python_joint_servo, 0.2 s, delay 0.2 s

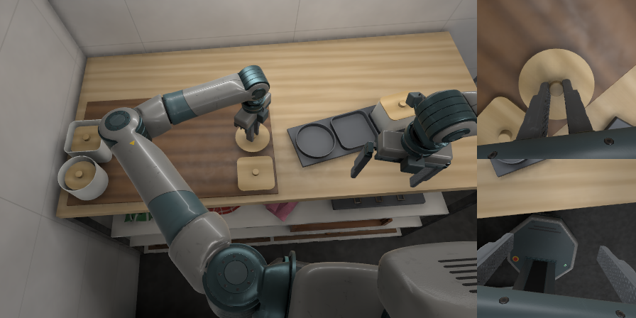R joints 99 23 -75 132 -71 98 -69, 382 -59 225, 0 0 -100, 0 -100 0, 128. L joints 78 53 -83 113 83 -90 125, 553 290 38, 0 0 -100, 91 -41 0, 20. Torso joints 691. Base. Camera 44 210 922, 42 11 -90, 18 -98 -4
right.servo_j([1.734, 0.409, -1.314, 2.310, -1.242, 1.704, -1.199])
right.gripper.move(0.128)
left.servo_j([1.368, 0.924, -1.457, 1.965, 1.441, -1.571, 2.186])
left.gripper.move(0.020)
torso.move(0.691)
base.move(0.000, 0.000, 0.000)

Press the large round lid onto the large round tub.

right.servo_j([1.734, 0.408, -1.314, 2.311, -1.242, 1.704, -1.198])
left.servo_j([1.402, 1.076, -1.416, 2.036, 1.503, -1.610, 2.105])
left.gripper.move(0.000)
